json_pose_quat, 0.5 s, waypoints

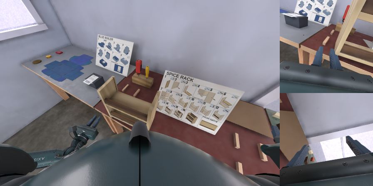R 277 -662 1004, 87 -50 -1, 0 -1 100, 110. L 378 272 850, 95 -25 -19, -25 -97 0, 20. Base. Head 0 49. Camera 108 0 1402, 66 0 -75, 0 -100 0
{"right": {"position": [0.277, -0.662, 1.004], "rotation": [0.609, 0.616, 0.352, 0.356], "gripper": 0.110}, "left": {"position": [0.378, 0.272, 0.850], "rotation": [0.081, 0.765, -0.097, 0.632], "gripper": 0.020}, "base": [0.000, 0.000, 0.000], "head": [-0.001, 0.850]}

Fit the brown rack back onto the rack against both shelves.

{"right": {"position": [0.325, -0.675, 0.852], "rotation": [0.611, 0.613, 0.353, 0.354]}, "head": [-0.001, 0.849]}
